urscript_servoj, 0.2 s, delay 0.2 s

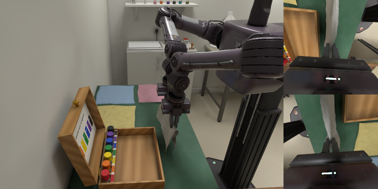R joints 108 18 -110 110 -71 11 99, 403 -30 147, 0 0 -100, 99 -15 0, 8. L joints 112 31 -117 114 -68 11 72, 422 111 146, 0 0 -100, -99 14 0, 9. Torso joints 735. Base. Camera 693 740 681, -18 -85 -50, -98 20 1
servoj([1.8811, 0.3140, -1.9177, 1.9164, -1.2422, 0.1924, 1.7302]) # right
rq_move(237) # right
servoj([1.9580, 0.5420, -2.0420, 1.9886, -1.1941, 0.1940, 1.2616]) # left
rq_move(235) # left
set_torso([0.735])
set_base([0.000, 0.000, 0.0000])

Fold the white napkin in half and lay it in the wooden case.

servoj([1.8474, 0.0632, -1.8822, 1.6785, -1.2520, 0.2399, 1.7580]) # right
rq_move(236) # right
servoj([2.0240, 0.7474, -2.1486, 2.0106, -1.2028, 0.1831, 1.0659]) # left
rq_move(236) # left
set_base([0.000, 0.000, 0.0006])
